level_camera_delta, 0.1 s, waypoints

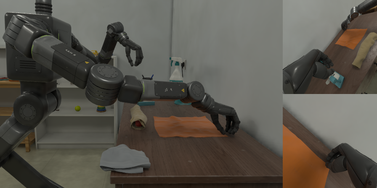R 321 289 821, 30 95 8, 92 -31 23, 5, tips 15 37 124, 21 57 125, 4 57 125, -13 58 122, -27 60 110. L -38 66 1239, 8 100 -3, -92 8 38, 6, tips 15 -36 124, 21 -57 125, 4 -58 125, -13 -58 122, -28 -61 110. Base. Camera 1108, 0 18 98, 100 -1 0

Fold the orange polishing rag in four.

R501502488500500500504t498496500i500500500m500500500r500500500l500501500 L500500500500500500499t500500500i500501499m500500500r500500500l500500500 B500500500
